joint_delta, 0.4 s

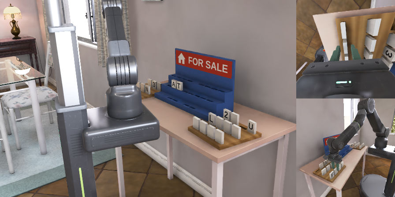R joints -81 65 60 0 56 -23, 220 622 851, 0 0 -100, 97 24 0, 34. Torso joints 512. Base. Camera -203 -1191 1391, 28 90 -33, 95 -31 -5

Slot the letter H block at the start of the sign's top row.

R500511498500491500468 B500500500
